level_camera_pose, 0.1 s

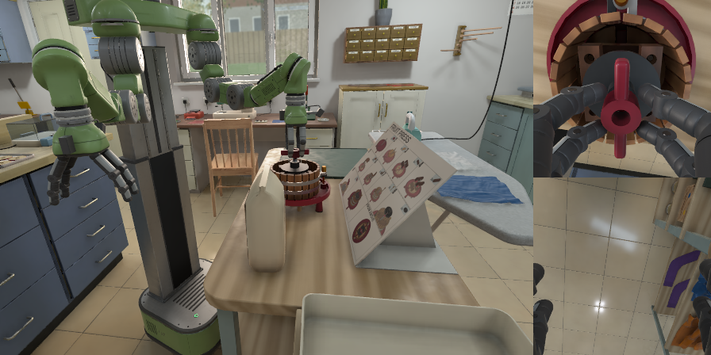R -372 247 562, 0 100 0, 100 0 5, 126, tips 18 -74 147, 18 74 147, -18 74 147, -18 -74 147. L 84 274 921, 0 100 0, 4 0 -100, 25, tips 19 21 147, 18 -21 146, -18 -21 147, -18 21 147. Base. Camera 462, -1 37 93, 100 3 0
R407562390500600500600500505126t500500500i500500500m500500500r500500500 L521568480500600500504500400025t500500500i500500500m500500500r500500500 B500500500

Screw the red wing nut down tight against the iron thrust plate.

hold
